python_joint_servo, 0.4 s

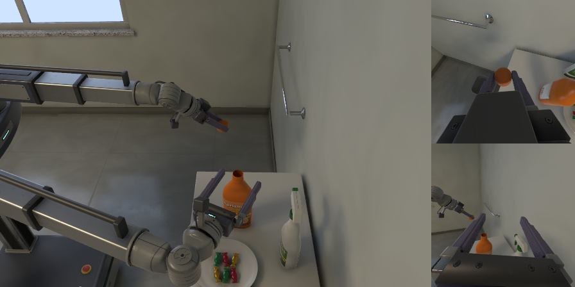R joints 21 221 221 90 -86 90, 937 -258 447, 42 91 0, 91 -42 0, 80. L joints -7 124 155 -28 -53 41, 879 156 279, 65 29 -71, 41 -91 0, 39. Torso joints 758. Camera 935 -823 1065, -6 75 -66, 100 5 -3
right.servo_j([0.369, 0.221, 0.221, 1.572, -1.505, 1.571])
right.gripper.move(0.080)
left.servo_j([-0.122, 0.124, 0.155, -0.480, -0.919, 0.708])
left.gripper.move(0.039)
torso.move(0.758)

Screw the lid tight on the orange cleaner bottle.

right.servo_j([0.369, 0.221, 0.221, 1.573, -1.505, 1.571])
left.servo_j([-0.207, 0.143, 0.173, -0.600, -1.027, 0.920])
left.gripper.move(0.032)
